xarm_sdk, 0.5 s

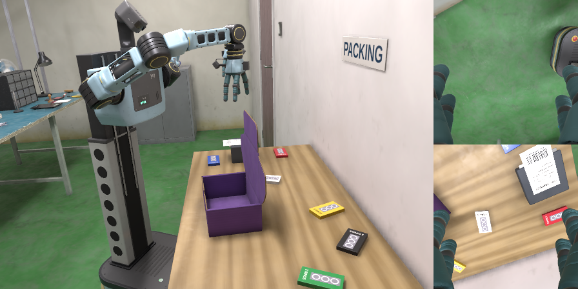R 492 52 303, 0 0 -100, 0 100 0, 112, tips 19 -66 131, 19 66 131, -19 66 131, -19 -66 131. L 215 671 300, 0 0 -100, 0 -100 0, 112, tips 19 66 131, 19 -66 131, -19 -66 131, -19 66 131. Base. Camera 968 -1134 548, -41 85 -33, 91 41 -7
right.set_servo_cartesian([491.8, 52.2, 302.9, -179.9, -0.1, 180.0])
right.set_gripper_position(850)
right.move_thumb(18.6, -65.8, 131.2)
right.move_index(18.6, 65.7, 131.2)
right.move_middle(-18.6, 65.7, 131.2)
right.move_ring(-18.6, -65.7, 131.2)
left.set_servo_cartesian([215.5, 671.2, 300.3, 179.9, 0.1, 0.0])
left.set_gripper_position(850)
left.move_thumb(18.6, 66.1, 131.0)
left.move_index(18.6, -66.2, 131.0)
left.move_middle(-18.6, -66.2, 131.0)
left.move_ring(-18.6, 66.2, 131.0)
base.move(0.0, 0.0, 0.0)

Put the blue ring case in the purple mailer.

right.set_servo_cartesian([448.0, 57.4, 235.3, -179.8, -0.1, 187.9])
right.set_gripper_position(658)
right.move_thumb(18.6, -50.4, 134.0)
right.move_index(18.6, 44.4, 135.2)
right.move_middle(-18.6, 44.4, 135.2)
right.move_ring(-18.6, -44.4, 135.2)
left.set_servo_cartesian([215.6, 671.9, 299.7, 179.9, 0.1, 0.0])
